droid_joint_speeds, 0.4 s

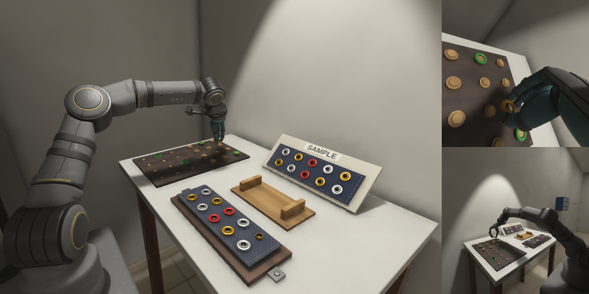R joints -60 45 -74 77 74 65 -57, 569 204 57, 1 0 -100, 76 65 1, 19, tips 13 22 104, 18 54 106, 3 54 105. Torso joints 380. Base. Camera 106 -458 359, 54 75 -38, 81 -58 0

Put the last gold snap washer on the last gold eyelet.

[-0.16, -0.42, -0.32, 0.67, -0.15, 0.03, -0.58, 0.94, 0.000, 0.000, 0.000, 0.000, 0.000, 0.000, 0.000, 0.000, 0.000, 0.002, 0.000, 0.000, 0.000]
